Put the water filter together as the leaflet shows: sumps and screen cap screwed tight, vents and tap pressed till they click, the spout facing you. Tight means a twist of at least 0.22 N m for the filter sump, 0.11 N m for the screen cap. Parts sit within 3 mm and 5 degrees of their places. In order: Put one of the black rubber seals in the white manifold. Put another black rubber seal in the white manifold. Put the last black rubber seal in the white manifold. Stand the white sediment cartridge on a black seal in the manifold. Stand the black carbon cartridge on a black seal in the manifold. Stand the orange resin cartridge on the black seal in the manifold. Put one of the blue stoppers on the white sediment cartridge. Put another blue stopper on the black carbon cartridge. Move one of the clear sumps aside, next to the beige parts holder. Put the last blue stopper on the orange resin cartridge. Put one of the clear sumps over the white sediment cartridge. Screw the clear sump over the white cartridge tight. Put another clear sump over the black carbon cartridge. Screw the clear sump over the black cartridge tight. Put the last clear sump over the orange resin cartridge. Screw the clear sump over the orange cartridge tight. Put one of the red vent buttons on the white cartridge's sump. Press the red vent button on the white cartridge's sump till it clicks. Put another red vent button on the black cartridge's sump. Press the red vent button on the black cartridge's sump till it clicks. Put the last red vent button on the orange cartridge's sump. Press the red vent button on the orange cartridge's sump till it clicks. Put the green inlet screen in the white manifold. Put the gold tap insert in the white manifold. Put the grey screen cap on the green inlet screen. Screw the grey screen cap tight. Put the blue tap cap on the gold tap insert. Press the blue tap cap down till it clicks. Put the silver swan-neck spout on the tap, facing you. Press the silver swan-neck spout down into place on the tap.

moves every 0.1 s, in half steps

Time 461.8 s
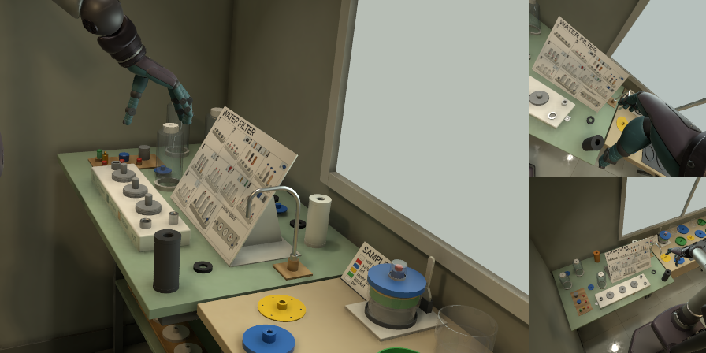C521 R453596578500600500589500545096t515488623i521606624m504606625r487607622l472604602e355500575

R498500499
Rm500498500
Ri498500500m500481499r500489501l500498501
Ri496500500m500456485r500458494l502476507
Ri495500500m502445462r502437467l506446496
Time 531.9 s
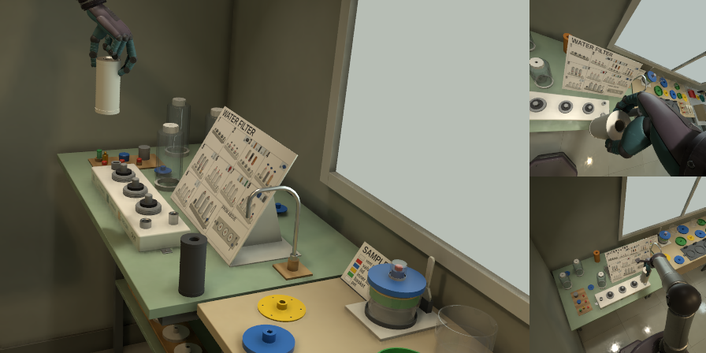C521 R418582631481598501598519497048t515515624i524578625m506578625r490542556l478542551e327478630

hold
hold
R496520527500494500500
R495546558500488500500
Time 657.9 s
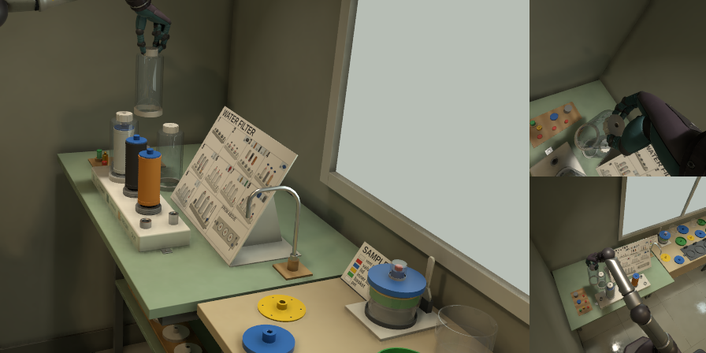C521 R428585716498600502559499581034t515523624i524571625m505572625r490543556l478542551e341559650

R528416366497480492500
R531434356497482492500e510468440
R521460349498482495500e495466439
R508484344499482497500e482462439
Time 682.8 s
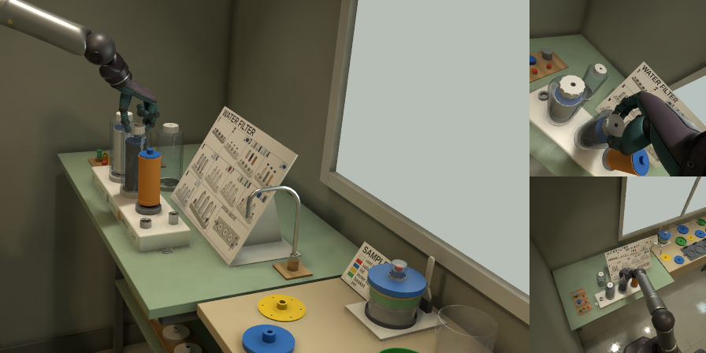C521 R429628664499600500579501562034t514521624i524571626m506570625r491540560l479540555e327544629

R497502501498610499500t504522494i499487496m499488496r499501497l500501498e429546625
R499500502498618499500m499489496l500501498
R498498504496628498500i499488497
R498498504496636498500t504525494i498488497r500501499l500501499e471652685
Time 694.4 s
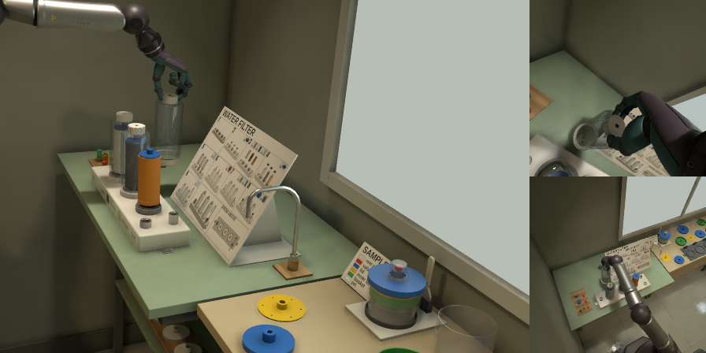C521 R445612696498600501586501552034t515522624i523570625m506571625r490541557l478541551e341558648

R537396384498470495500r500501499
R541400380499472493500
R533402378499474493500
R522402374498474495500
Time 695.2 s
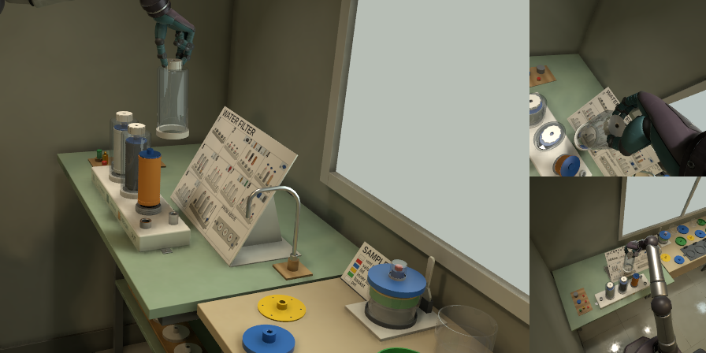C521 R450580653503600500563498577034t515522624i523570625m506571625r490542556l478541551e348550624

R441506400499480506500
R453528429500486504500
R471528460500492504500
R487516482
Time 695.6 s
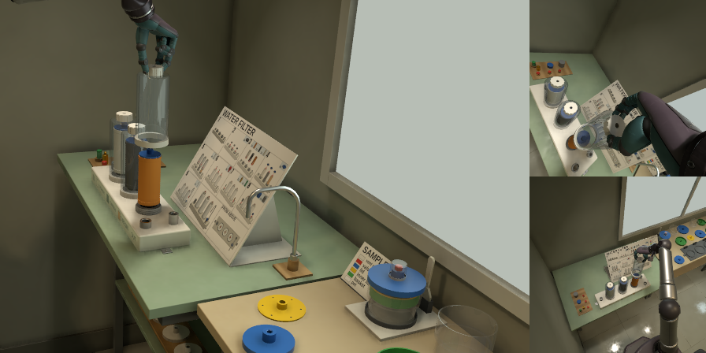C521 R442583639501600500555500583034t515522624i523570625m506571625r490542556l478541551e342546618

hold
R498498499500500500500
hold
hold
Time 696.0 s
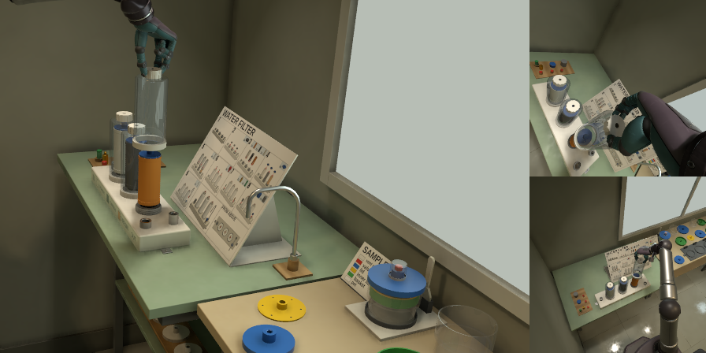C521 R441584639500600500555500584034t515522624i523570625m506571625r490542556l478541551e342546618

hold
hold
hold
R500502496
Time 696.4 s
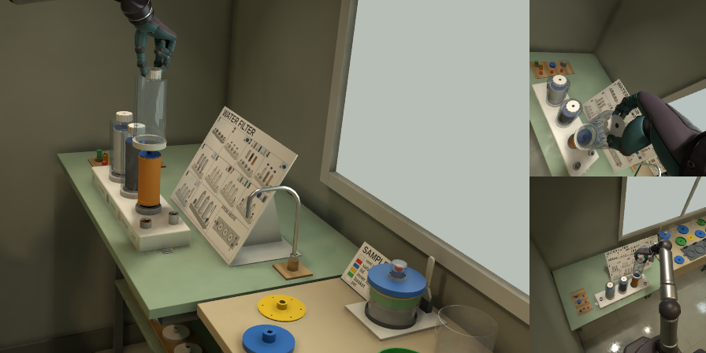C521 R441584639500600500555500584034t515522624i523570625m506571625r490542556l478541551e342546618

R502506496
R502510496
R499512497
R497526496
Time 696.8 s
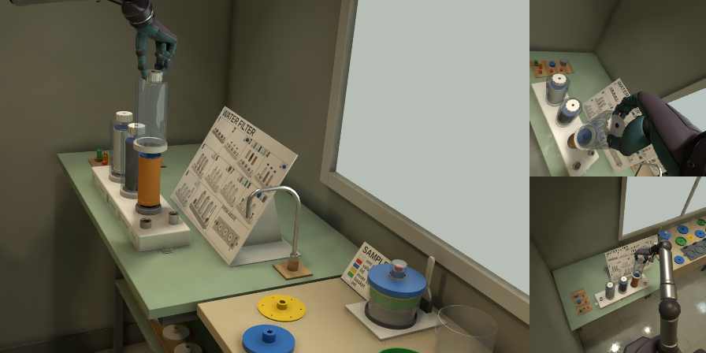C521 R442586638500600500555500584034t515522624i523570625m506571625r490542556l478541551e343546618

R496542498
R498560499
R498574499
R498586499
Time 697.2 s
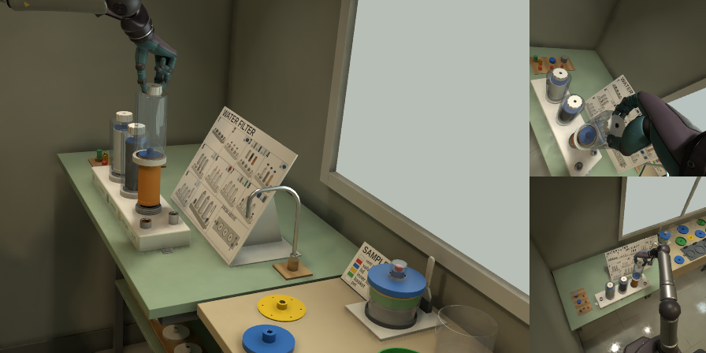C521 R442596638500600500555500584034t515522624i523570625m506571625r490542556l478541551e342546618

R498592499
R498590499e508504511
R497584496e512506513
R496574498
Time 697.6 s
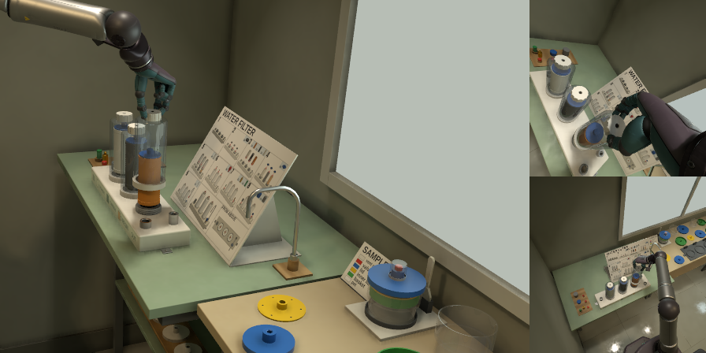C521 R442612638500600500555500584034t515522624i523570625m506571625r490542556l478541551e343546619

R496564498
R498548499
R499536497
R499524497
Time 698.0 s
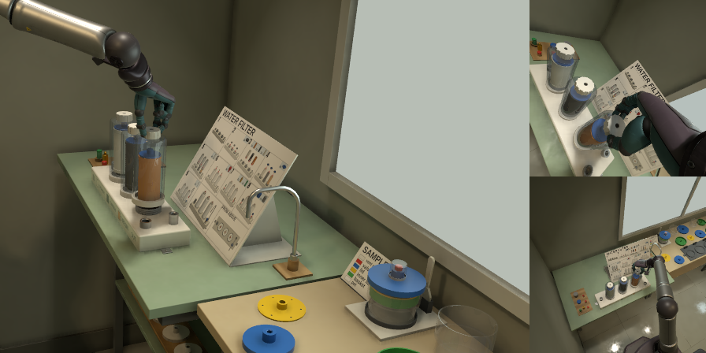C521 R442622638500600500555500584034t515522624i523570625m506571625r490542556l478541551e345547620

R499518497
R498512499
R498508499
hold
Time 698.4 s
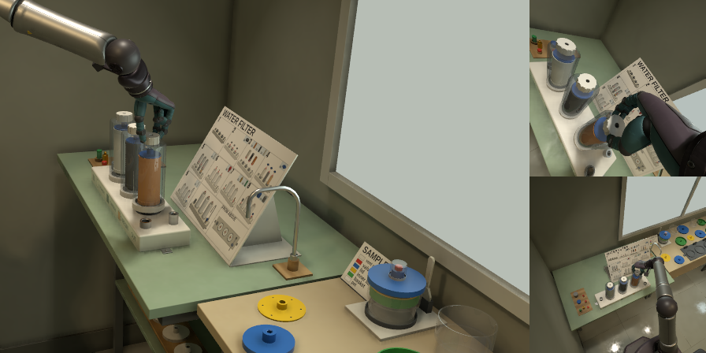C521 R441625639500600500554500584034t516522624i524570625m506571625r490542556l478541551e346548620

hold
hold
R502500496500546500500
R502502496498590499500
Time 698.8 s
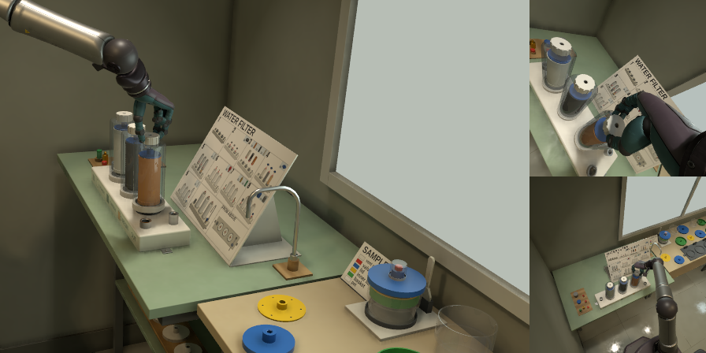C521 R441625639499600500565501576034t516522624i524570625m506571625r490542556l478541551e344547620

R499502497498618499500e421484545
R499502497498618499500
R499502497500616500500e442520601
R500504496499614497500
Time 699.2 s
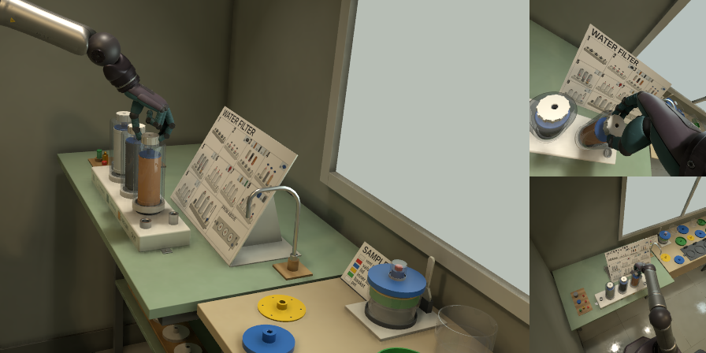C521 R441625639499600500597501524034t515522624i524570625m506571625r490542556l478541551e332546630

R499502497498616499500
R499502497498622499500e487610680
R499500497498630499500
R499500497496634498500
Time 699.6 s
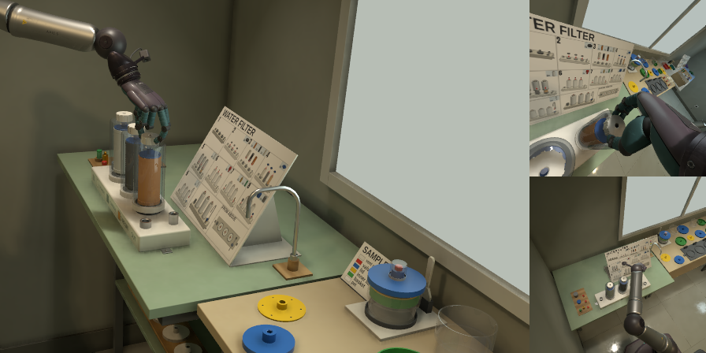C521 R442625639500600501584501446034t515522624i523570625m506571624r490542556l478541551e329562658

R499502497497636501500
R497502496497638501500
R497504496499624502500t501516497i499493499m500492498
R497504496499582502500t500504500i500498500m500498500
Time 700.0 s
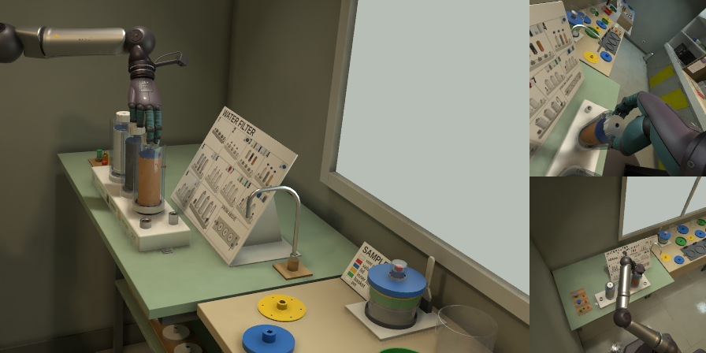C521 R442625639501600500522500403034t513522624i523570625m506572625r490542556l478541551e343583671

R497502496499524502500t500498500i500501500m500501500
R496502498501454503500t501497500i500504500m500503500e460480504
R496502498501400503500t501494500i500507500m500506500r500500501l500500501
R496500498500368500500t501484500i500517500m500517500r500500503l500500503
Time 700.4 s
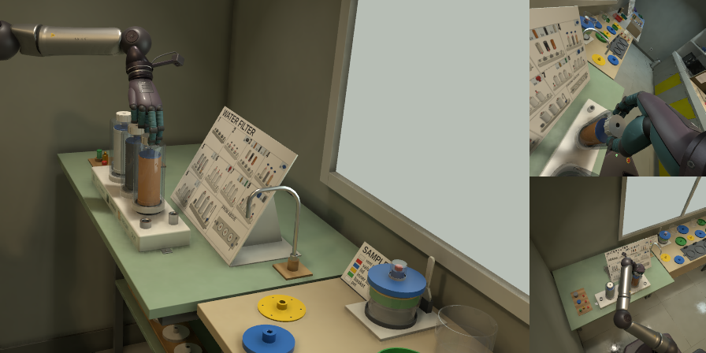C521 R442625639499600501549501413045t514516624i524576625m506577625r490542557l478541551e340581671

R497500496500358500500t501487500i500513500m500513500r500499503l500499503
R497502496501356498500t501493500m500507500r500498507l501498505
R497502496501358498500r500499505l500499503
R496500498499366497500l500500503e503378319
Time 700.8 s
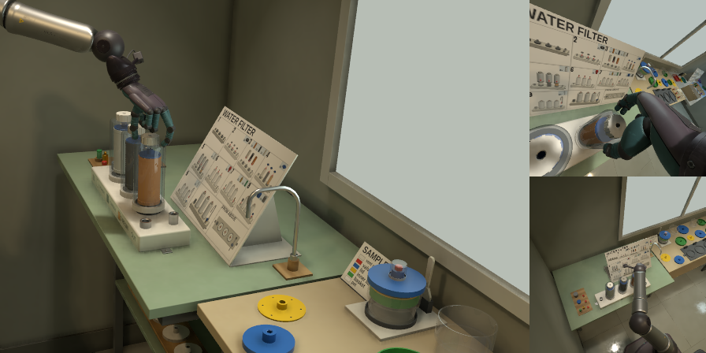C521 R442626639498600500598502479066t515506624i524587625m506587625r490540563l478540556e329557652

R496496498500374496500r500500502l500500502
R498494499500380496500r500500502
R498492499502382496500e551476391
R498492499504380497500r500500501l501500501e566500428
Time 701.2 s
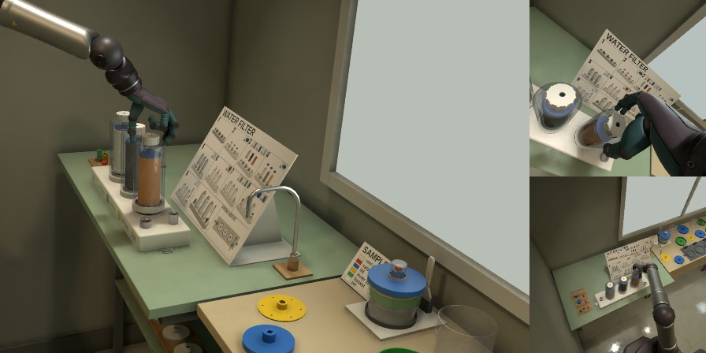C521 R441626639499600498587502549066t515506624i524587625m506587625r490541565l478540558e335545626

R500492500504372497500
R500494500504362500500
R501496498504356500500l500499501
R499498497504354500500t500508500i500491500m500492500
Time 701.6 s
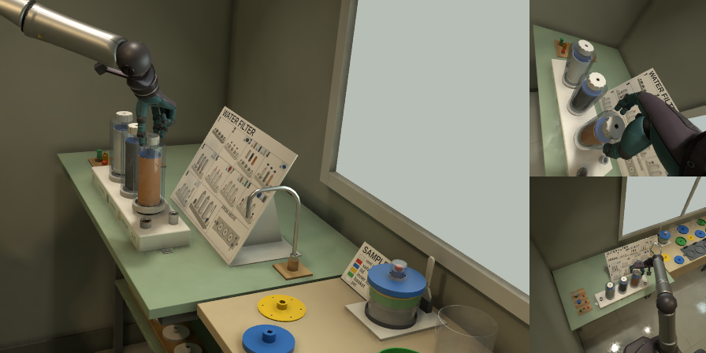C521 R442626639500600498524502597066t515507624i524587625m506587625r490540566l479539559e351550619

R497498496504354502500t500512500i500487500m500488500e624580482
R496498495504368502500t500511500i500488500m500488500
R496500494503414504500t500510500i500488500m500488500
R496500494502474501500t500510500i500495500m500495500
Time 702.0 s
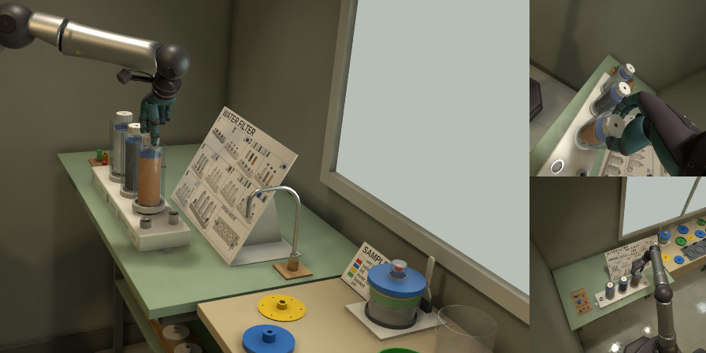C521 R442626639500600500458500591037t515520625i524572625m506571625r490540566l479539560e369562616

R497498496502544501500i500495500m500495500
R496498498500598500500t500504499m500497499e424442508
R498498499500630500500t503513497i499491498m500492497r500500498l501501498
R498498499500642500500t504523493i498487496m499488495r500500497
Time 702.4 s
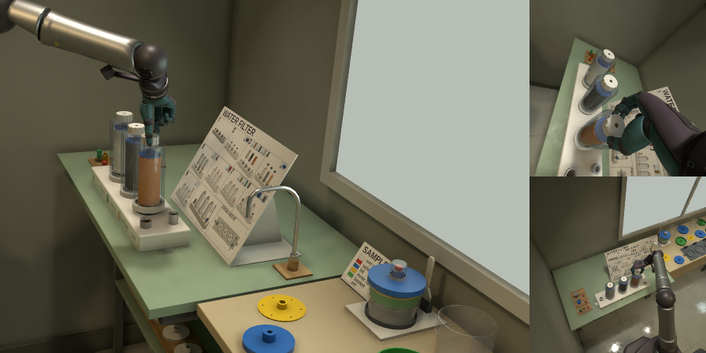C521 R442626639500600499512501599035t513521624i524570625m507570625r490540565l479539559e359555617

R496498498500646500500t505525493m499488496l501500497
R496498498501642498500t505527492i498486496m499487496r500500497l500500497e383452530
R496498498501630498500i498486497r500500497
R496498500501618498500t505526493r500500497l500500498
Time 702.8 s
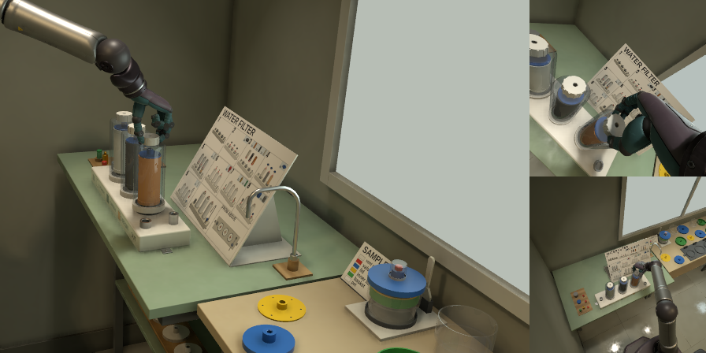C521 R442626638499600500581501558033t514522624i524571625m506570625r490540561l479539555e340546622

R497500501498612499500r500500497l501501498
R497500501498610499500e446522605
R497500501498612499500t505524493r500501497l500501498
R499498502498620499500
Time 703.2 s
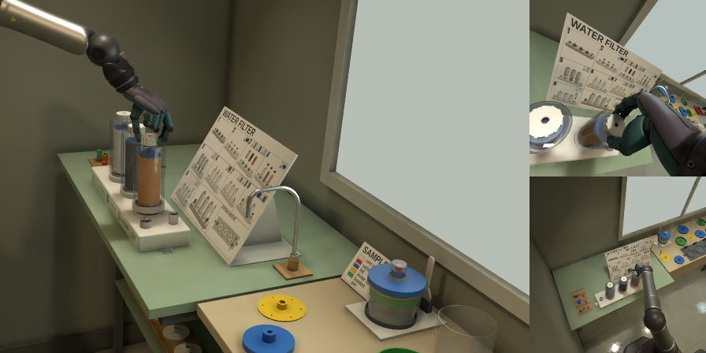C521 R442626638499600501600501495033t515522624i523570625m506569625r490541558l479541553e330548637

R499498502496628498500t504523494m500489497l500501498
R498498504496638498500
R498498504496642498500i499487497r499501499l500501499e550656640
R501498503498644499500
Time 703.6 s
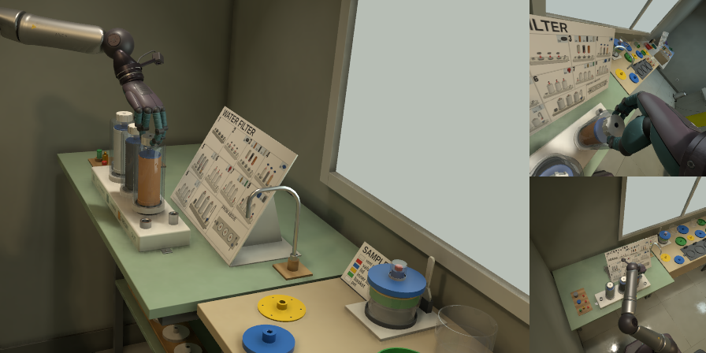C521 R441626638500600501565501424034t514521624i524570625m506569625r490542557l478542551e332569665

R501498503497642501500t504520495i499489497m500491497
R501500503499606502500t502508499i499496499m500496499
R500498500499556502500t501499500i500501500m500501500r501499500
R500498500500482500500t502497500i500503500m500502500
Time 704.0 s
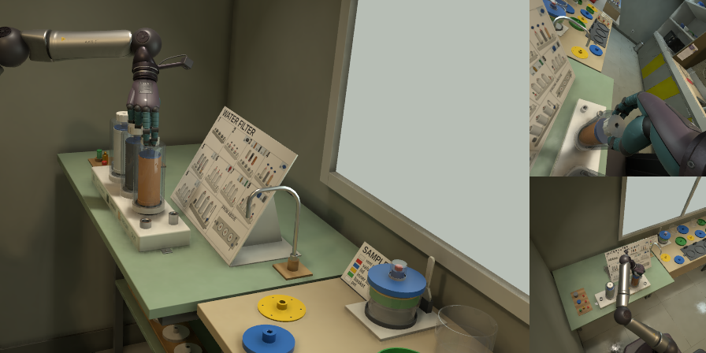C521 R441626638500600500515500401037t512520624i524571626m506571626r490541556l478542551e346585670

R500498500500418500500t502495500i500505500m500504500e430450500
R497498501500376500500t503487500i500513500m500514500r500499502l500499501
R496498498500360500500t502487500i500514500m501519499r499501505l501497503
R497500496500356500500t501491500m501513499r500499505l501498505
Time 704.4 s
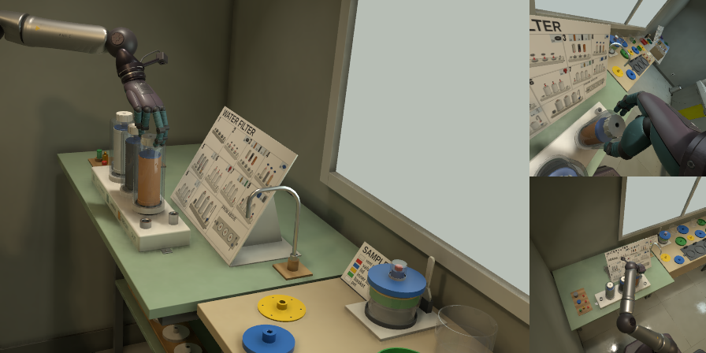C521 R442626639499600501575501434064t515507624i524585626m506587625r490541560l479540553e333572667

R499502497500356500500t500497500m500504500l500499503
R498502499499364497500r500500502l500500502
R498498499500374496500m500498500r500500502l500500502e517406327
R497494501500382496500
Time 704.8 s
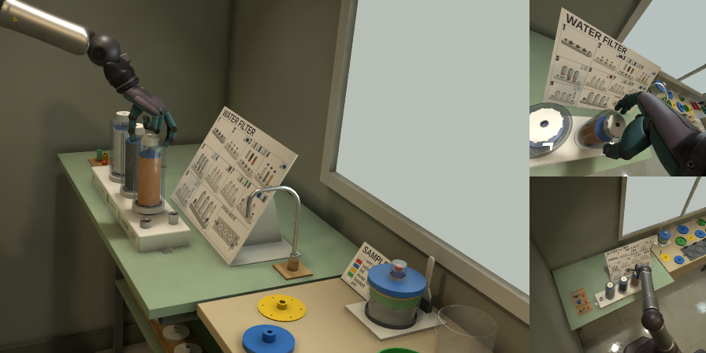C521 R441627638498600500600502508067t515506624i524588625m506588625r490540563l479539557e330549639

R499492502502386496500r500500502l500500502
R500492500502388496500r500500502l500500502
R498492499503380499500e572508438
R500494500503370499500r500500502e592526460
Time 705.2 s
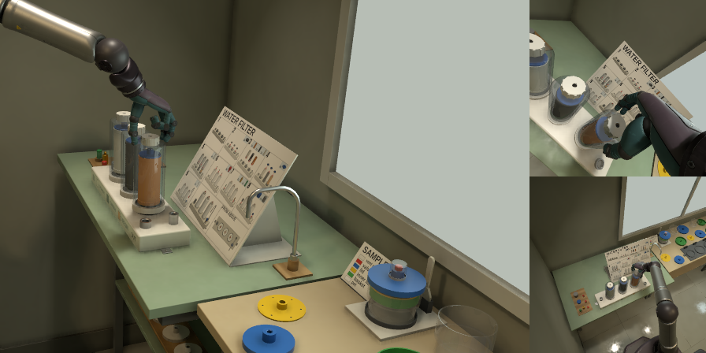C521 R441626639499600498572502570067t515506624i524588625m506587625r491540565l478539559e339545621

R500496500504360500500
R501498498504356500500t500501500i500499500m500499500
R500498496504354500500t500512500i500488500m500488500
R498498495504354502500e624586487
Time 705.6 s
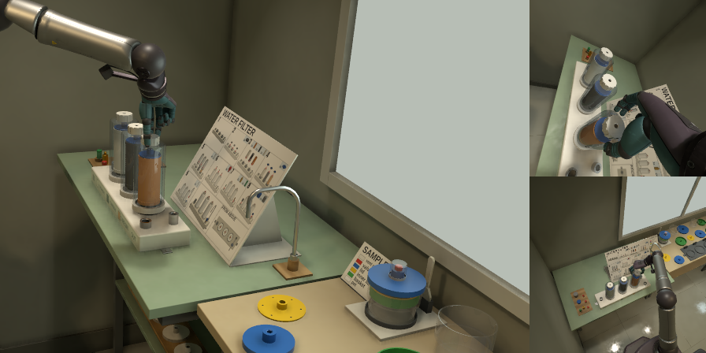C521 R442626639501600499494501600054t515512625i524581626m506581625r490540566l478539559e358554617

R498498495504384502500t500511500i500489500m500488500
R497500496503432504500t500510500i500489500m500489500
Rt500509500i500495500m500495500
Rt500504500i500499500m500495500
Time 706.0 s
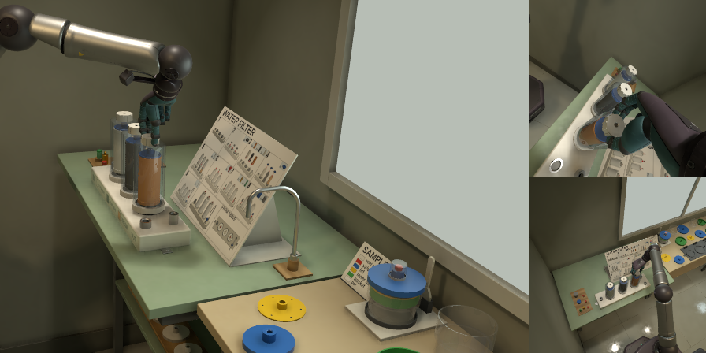C521 R442626639500600500456500590037t514520625i524573626m506571626r490540566l478539559e370563616

Rt501505499i499496499m500497499r500500499
R496500498500500500500t502514496i499490497m500492497r500500497l501500498
Rt503524493i499485496m500488495
Rt502524493r500500497l501500497
Rt502525493i498486497m500487496r500500497
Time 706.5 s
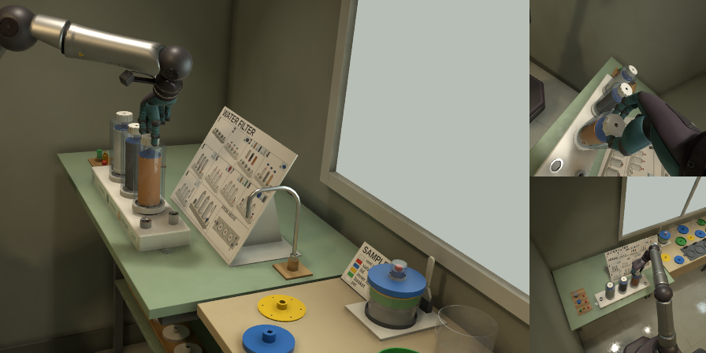C521 R442626639500600500456500590034t515522624i525571625m506570625r491540563l479539557e370563616

R496498498500530500500l500500498
R496498498500576500500t503525493r500500497l500500498
R496498498500616500500l500501498
R498498499500636500500r499500497l500501498e388426517
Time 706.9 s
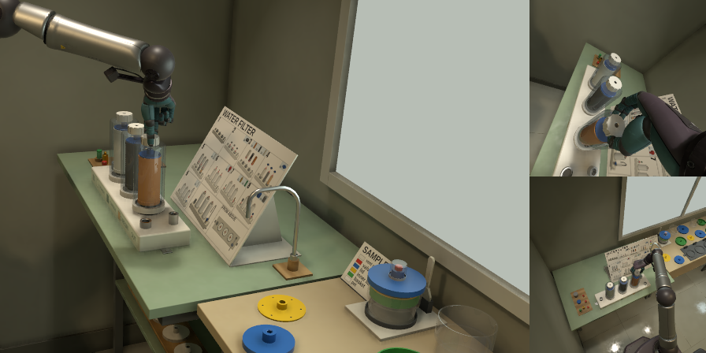C521 R442626639500600500500500600034t513521624i524570625m506569625r491540560l479540554e362556616

R498498499500644500500
R496498498498646499500t505524494m499488496r500501498l500501498
R496498498499638497500
R496498498499626497500
